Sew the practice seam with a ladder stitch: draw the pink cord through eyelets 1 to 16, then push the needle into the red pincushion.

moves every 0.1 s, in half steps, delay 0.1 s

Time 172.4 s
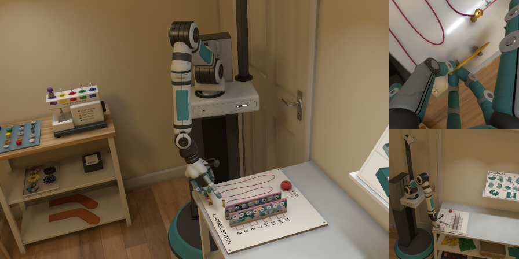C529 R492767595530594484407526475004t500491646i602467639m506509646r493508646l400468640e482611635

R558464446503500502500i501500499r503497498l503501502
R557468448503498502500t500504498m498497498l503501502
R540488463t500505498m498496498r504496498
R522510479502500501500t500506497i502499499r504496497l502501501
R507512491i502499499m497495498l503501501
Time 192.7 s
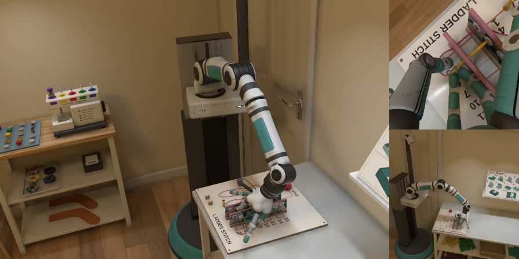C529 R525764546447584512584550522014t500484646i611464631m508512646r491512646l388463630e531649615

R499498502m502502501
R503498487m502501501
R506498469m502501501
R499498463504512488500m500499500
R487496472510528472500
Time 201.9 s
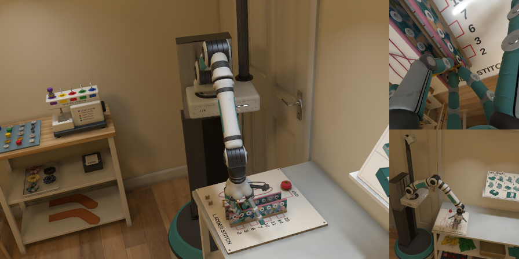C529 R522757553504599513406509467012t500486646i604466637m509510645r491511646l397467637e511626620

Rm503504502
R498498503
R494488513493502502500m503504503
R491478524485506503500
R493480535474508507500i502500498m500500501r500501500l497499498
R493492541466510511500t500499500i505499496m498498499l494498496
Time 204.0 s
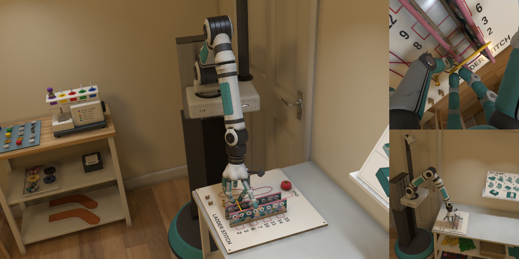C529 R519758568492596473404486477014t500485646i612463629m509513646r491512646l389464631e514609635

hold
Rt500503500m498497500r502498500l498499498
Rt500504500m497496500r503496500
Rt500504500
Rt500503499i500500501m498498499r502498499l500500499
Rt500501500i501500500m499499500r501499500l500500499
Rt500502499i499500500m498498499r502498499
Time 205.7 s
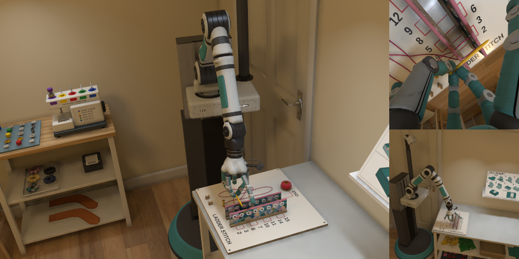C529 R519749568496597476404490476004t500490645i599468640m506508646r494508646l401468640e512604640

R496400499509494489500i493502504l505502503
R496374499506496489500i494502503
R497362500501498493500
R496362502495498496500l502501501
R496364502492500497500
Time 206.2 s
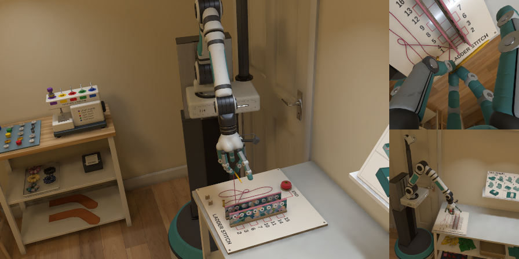C529 R518720567506598481404500472004t500490645i590471645m506508646r494508646l405469643e507593657

R498364503491500498500l503501501
R498364503490500497500
R498364503488500496500l503501501
R496366502487500497500
R498366503485500496500
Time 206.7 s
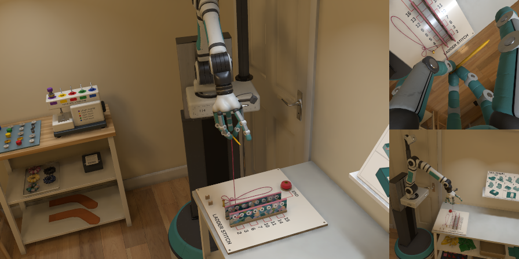C529 R518682567509595471404500472004t500490645i589471645m506508646r494508646l409471644e504585680

R498364503484500495500
R498364503482500493500
R496366505479500494500
R496366505477500494500
R496366505475500493500
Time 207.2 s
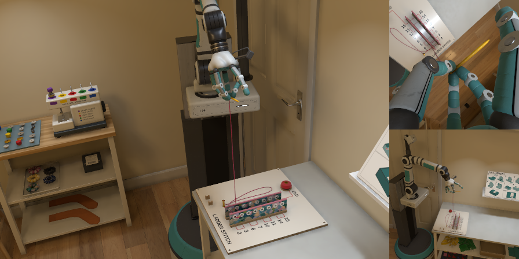C529 R518644568513589456404500472004t500490645i589471645m506508646r494508646l410471645e503584697

R496366505476500491500
R496366502476500491500
R496368502473500492500
R498368503473500492500
R498366503473500492500
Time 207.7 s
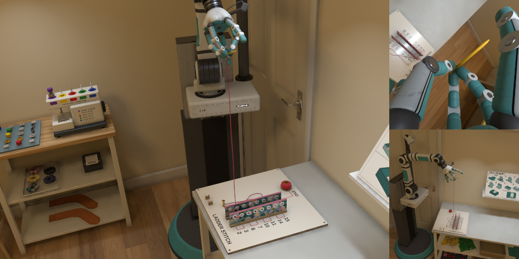C529 R518606568519574436404500472004t500490645i589471645m506508646r494508646l410471645e503585707

R496368502473500492500
R496368502472500493500
R498368503472500493500
R498368503473500492500
R496368502472500490500
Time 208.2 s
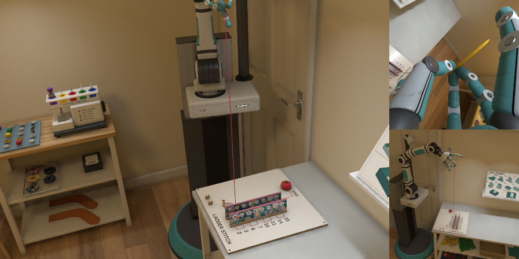C529 R518569568524554420404500471004t500490645i589471645m506508646r494508646l410471645e503585707

R494370501472500490500
R496374502473500492500
R497386500475500493500
R497414500481500495500
R499450502488502496500
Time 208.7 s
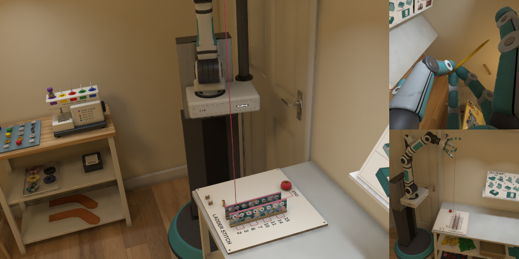C529 R518533568527531409404500471004t500490645i589471645m506508646r494508646l410471645e503584699

R505498504498500499500
R514540508510500503500
R524578514521500506500
R535606520527500508500
R538620523531500509500
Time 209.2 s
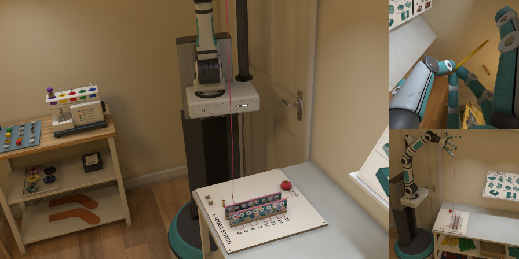C529 R521537570527535410404500472004t500490645i589471645m506508646r494508646l410471645e503584701

R539624521531500509500
R540626517529500508500
R540628517529500508500
R538628517529500508500
R535628517529498508500
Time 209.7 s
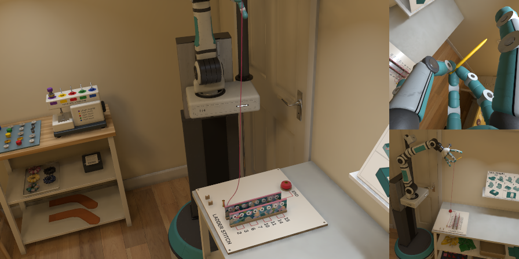C529 R533572576522560423404500472004t500491645i589471645m506508646r494508646l410471645e500585710

R526630518532498508500
R517632521534500509500
R511632522535500510500
R507630523535500510500
R502632527535500510500
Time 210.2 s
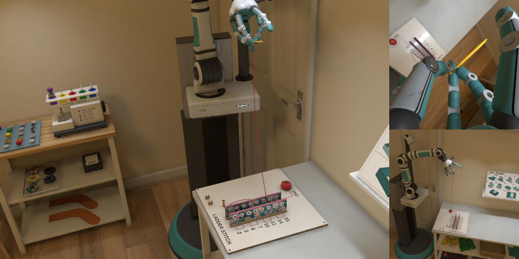C529 R540610582516582445404500472004t500491645i589471645m506508646r494508646l410471645e498585709

R495632529534500509500
R491630531534500509500
R488630531532500508500
R488632531528500507500
R488632531522500507500
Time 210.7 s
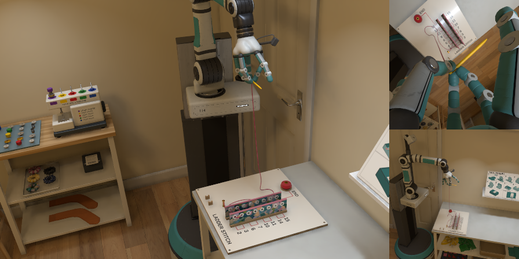C529 R539647590508596474404500472004t500491645i589471645m506508646r494508646l410471645e500584703

R488632531518500507500
R489634530515500504500
R490634525513500503500
R491634518512500502500
R493636512509500502500
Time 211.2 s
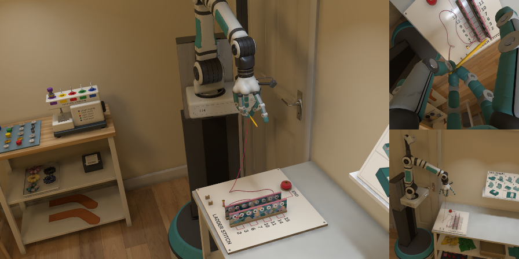C529 R537686599502600491404500472004t500491645i589471645m506508646r494508646l410471645e504584693

R491636505507500501500
R475630496503500492500
R459622488497502485500
R450604483493502479500
R447588480490502477500
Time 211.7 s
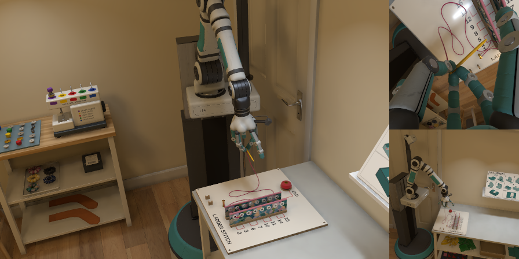C529 R532723599507600496404506473004t500491645i589471645m506508646r494508646l410471645e509588670

R447578476489504478500
R453576475491504483500
R459576475491504483500
R474576472494502488500
R492574465497500495500
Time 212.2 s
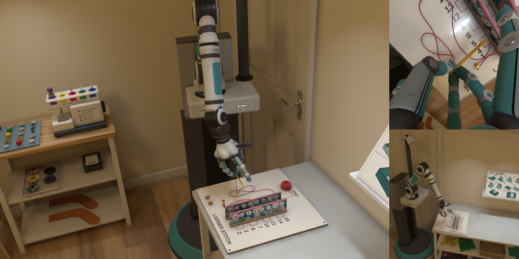C529 R520747592526596489406522475003t500491645i589471645m506508646r494508646l410471645e503597649

R503562474
R504544488
R502522497
R500506500
hold
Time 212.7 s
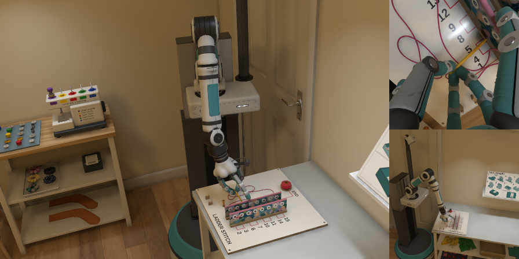C529 R519762586528595488406524474003t500491645i589471645m506508646r494508646l410471645e502608634

hold
hold
R501500496492506497500
R503502490485510496500
R503504487485510496500
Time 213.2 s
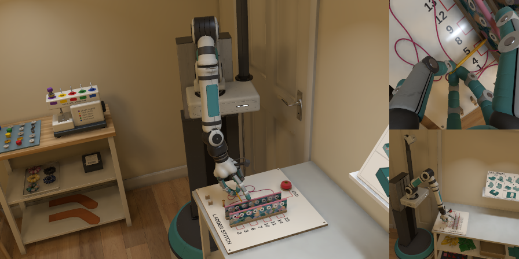C529 R520762585529594483406525476003t500491645i589471645m506508646r494508646l410471645e502609634

R504506482488506498500
R506506474490502497500
R509504469490500497500
R509502469491500498500
R508500471
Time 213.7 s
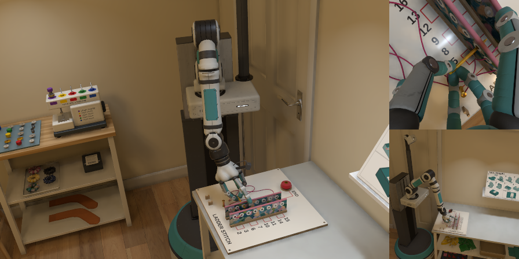C529 R522764578530591472406524477003t500491645i589471645m506508646r494508646l410471645e503611632

R506500477
R505498478498500499500
R504498482
R502498491
hold
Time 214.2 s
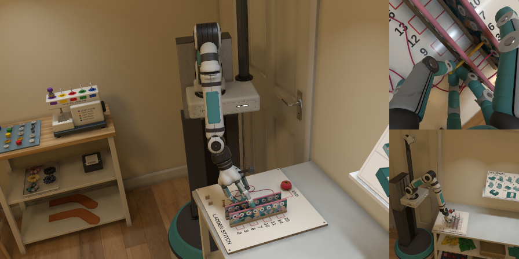C529 R524764571531591471406525477003t500491645i589471645m506508646r494508646l410471645e504613630

hold
Rt500506497r504495497l501500500
Rt500504498i505498497m497497497r503497498l496498498
Rt500499500i513496492m500501499r500501500l485495491
Rt500495501i520494487m502504500r498504500l483495490
Rt500494502i515495490m502504501r498504501l484495489
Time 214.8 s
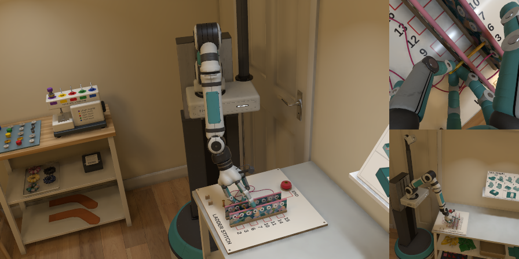C529 R524764571531590471406525477006t500489645i597468640m507509646r493509646l402468640e504613630

Ri510497493l490497492
Ri506498495l493498494
hold
Rl498499498
hold
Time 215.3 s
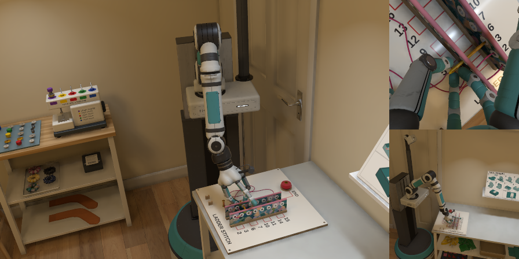C529 R524764571531590471406525477014t500484647i612464630m509512647r491512647l387464629e504613630

R498498503
R493498518
R489498533500502500500
R495498535503512500500
R506498528506522499500
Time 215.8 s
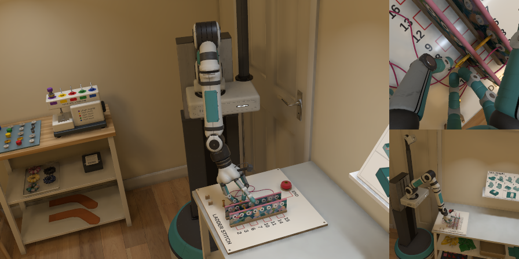C529 R523764576530591470405525479014t500484647i612464629m509512647r491512647l387463629e503612631

R516498512506526499500
R518498497506524499500
R515498484506514499500
R510498475
R507498472
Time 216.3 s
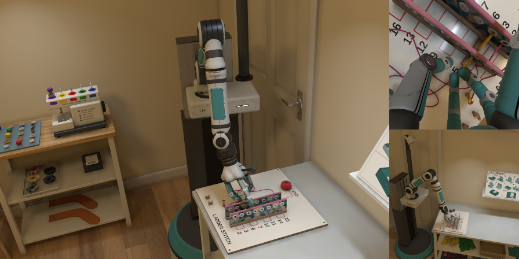C529 R527764575525592470403526498014t500484647i612464629m509512647r491512647l387463629e508611632

R506498474
R502498484
R501496496
R496486505501496498500
R491474508506490499500
